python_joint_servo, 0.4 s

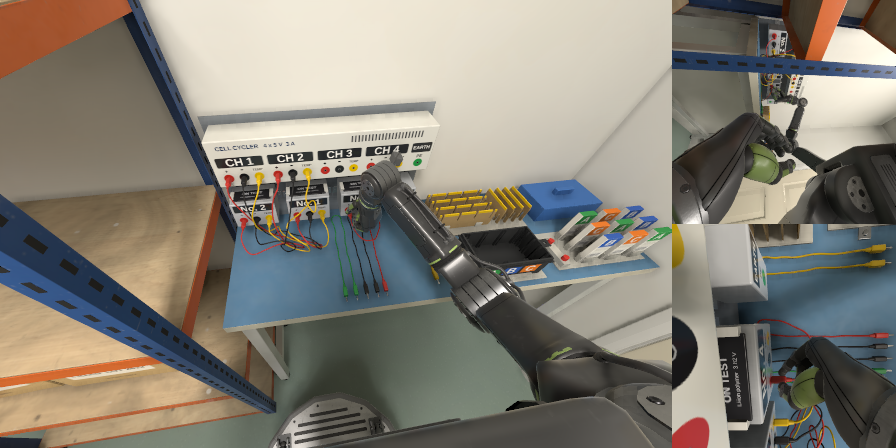R joints 41 17 -33 85 30 -93 161, 598 -133 81, 62 51 -60, -29 -56 -78, 0, tips 8 39 122, 16 62 126, 6 45 63, -10 43 56, -22 42 51. L joints -45 13 12 76 145 -105 -17, 71 213 47, -6 -75 66, -96 22 15, 10, tips 15 -34 125, 21 -59 126, 4 -59 126, -13 -60 122, -28 -62 109. Torso joints 444. Base. Head -9 49. Camera 98 -11 611, 65 -10 -75, -15 -99 0
right.servo_j([0.718, 0.301, -0.576, 1.489, 0.519, -1.631, 2.810])
right.gripper.move(0.000)
right.move_thumb(0.008, 0.039, 0.122)
right.move_index(0.016, 0.062, 0.126)
right.move_middle(0.006, 0.045, 0.063)
right.move_ring(-0.010, 0.043, 0.056)
right.move_little(-0.022, 0.042, 0.051)
left.servo_j([-0.780, 0.220, 0.215, 1.325, 2.525, -1.825, -0.303])
left.gripper.move(0.010)
left.move_thumb(0.015, -0.034, 0.125)
left.move_index(0.021, -0.059, 0.126)
left.move_middle(0.004, -0.059, 0.126)
left.move_ring(-0.013, -0.060, 0.122)
left.move_little(-0.028, -0.062, 0.109)
torso.move(0.444)
base.move(0.000, 0.000, 0.000)
head.move(-0.149, 0.848)

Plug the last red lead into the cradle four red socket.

right.servo_j([0.666, 0.424, -0.547, 1.671, 0.637, -1.684, 2.636])
right.move_thumb(0.010, 0.037, 0.123)
right.move_index(0.017, 0.060, 0.126)
right.move_middle(0.006, 0.045, 0.065)
right.move_ring(-0.010, 0.042, 0.058)
right.move_little(-0.022, 0.041, 0.052)
left.move_little(-0.028, -0.061, 0.109)
base.move(0.000, 0.000, -0.001)
